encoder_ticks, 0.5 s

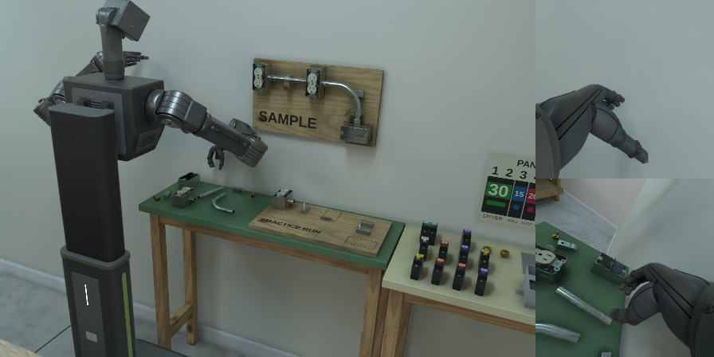R joints 48 36 -58 87 83 -65 -38, 513 -99 996, -9 2 -100, 26 97 0, 32, tips 13 17 104, 20 62 105, 5 62 105, -8 34 55, -18 33 50. L joints 39 56 -12 140 23 -76 135, 517 248 1415, 82 -57 -6, -58 -82 0, 81, tips 13 10 103, 18 -89 104, 3 -89 105, -11 -90 102, -24 -88 86. Torso joints 883. Base. Camera -1200 -1085 1717, 85 37 -36, 41 -91 3
2593,2460,1390,3039,2994,1314,1611,32,13,17,104,20,62,105,5,62,105,-8,34,55,-18,33,50,2495,2691,1913,3637,2306,1182,3588,81,13,10,103,18,-89,104,3,-89,105,-11,-90,102,-24,-88,86,883,0,0,2048

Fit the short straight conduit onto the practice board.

2525,2418,1377,2930,2985,1384,1500,32,13,18,104,20,62,105,5,62,105,-9,34,55,-18,33,50,2495,2691,1913,3637,2306,1182,3588,81,13,10,103,18,-89,104,3,-89,105,-11,-90,102,-24,-88,86,883,0,0,2048
